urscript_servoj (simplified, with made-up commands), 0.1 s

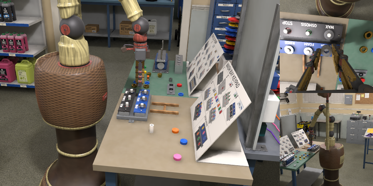R joints 7 -6 41 116 2 29 -24, 411 -39 940, 1 1 -100, -27 96 1, 34. Torso joints 243. Base. Camera 736 -1305 1498, -22 87 -43, 97 26 2
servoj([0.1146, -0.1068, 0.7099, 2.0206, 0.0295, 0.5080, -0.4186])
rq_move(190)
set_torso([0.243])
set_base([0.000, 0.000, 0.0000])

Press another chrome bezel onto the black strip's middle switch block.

servoj([0.2428, -0.1310, 0.7110, 2.0502, 0.0016, 0.5051, -0.5222])
rq_move(252)
